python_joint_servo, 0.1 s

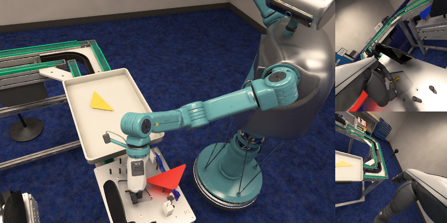R joints 138 4 -79 61 -94 101 -122, 520 0 1306, 0 0 -100, 100 0 0, 96, tips 15 -12 123, 21 106 124, 4 106 125. L joints 64 16 48 75 -67 -97 49, 420 654 939, 0 0 -100, 50 -86 0, 0, tips 18 -35 106, 19 -56 107, 7 -45 65. Torso joints 264. Camera 304 941 1644, 13 -67 -73, -94 -31 12
right.servo_j([2.417, 0.062, -1.377, 1.069, -1.634, 1.761, -2.136])
right.gripper.move(0.096)
right.move_thumb(0.015, -0.012, 0.123)
right.move_index(0.021, 0.106, 0.124)
right.move_middle(0.004, 0.106, 0.125)
left.servo_j([1.123, 0.273, 0.833, 1.311, -1.166, -1.699, 0.847])
left.gripper.move(0.000)
left.move_thumb(0.018, -0.035, 0.106)
left.move_index(0.019, -0.056, 0.107)
left.move_middle(0.007, -0.045, 0.065)
torso.move(0.264)

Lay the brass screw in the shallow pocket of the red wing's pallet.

left.servo_j([1.116, 0.270, 0.836, 1.314, -1.162, -1.693, 0.851])
left.move_thumb(0.018, -0.037, 0.105)
left.move_index(0.019, -0.054, 0.106)
left.move_middle(0.007, -0.045, 0.064)
